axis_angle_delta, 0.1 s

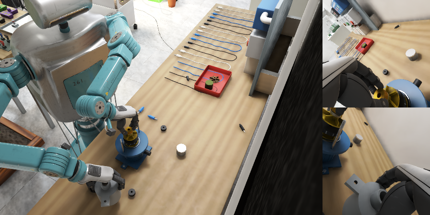R 586 -227 114, 0 0 -100, 64 77 0, 72, tips 15 4 124, 22 90 126, 4 91 125. L 496 -43 172, 0 0 -100, 1 -100 0, 20, tips 15 -29 124, 22 -62 126, 4 -64 125. Camera 1016 -354 920, -50 46 -73, 70 71 -3

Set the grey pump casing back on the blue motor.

right position: 0.0 0.0 0.1; gripper: 5.7; thumb: 0.1 2.0 -0.1; index: -0.1 -1.2 0.0; middle: 0.0 -0.8 -0.1
left position: 0.0 0.1 -0.3; rotation: -0.34 0.16 -0.93 0.9; gripper: 0.4; thumb: 0.1 -0.9 -0.2; index: -0.1 0.6 -0.2; middle: 0.0 0.3 -0.1
